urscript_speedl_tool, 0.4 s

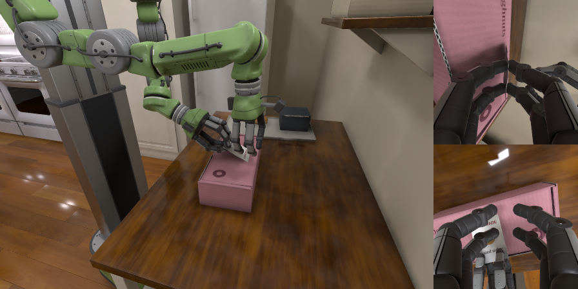R 81 302 515, 8 100 -2, -49 2 -87, 20, tips 19 -18 147, 18 18 146, -18 18 147, -18 -18 146. L 23 324 580, 84 47 -29, 45 -88 -12, 0, tips 19 7 146, 18 -4 145, -18 -6 146, -18 6 147. Base. Camera 444, -1 49 87, 100 3 0

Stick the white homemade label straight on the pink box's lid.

speedl(in_tool([-0.047, -0.090, 0.094, 0.00, 0.00, -0.50]), a=5) # right
rq_move(214) # right
set_thumb([0.000, 0.000, 0.000]) # right
set_index([0.000, 0.000, 0.000]) # right
set_middle([0.000, 0.000, 0.000]) # right
set_ring([0.000, 0.000, 0.000]) # right
speedl(in_tool([0.003, -0.018, 0.008, 0.00, 0.00, 0.00]), a=5) # left
rq_move(255) # left
set_thumb([0.000, 0.000, 0.000]) # left
set_index([0.000, 0.000, 0.000]) # left
set_middle([0.000, 0.000, 0.000]) # left
set_ring([0.000, 0.000, 0.000]) # left
set_base([0.000, 0.000, 0.000])
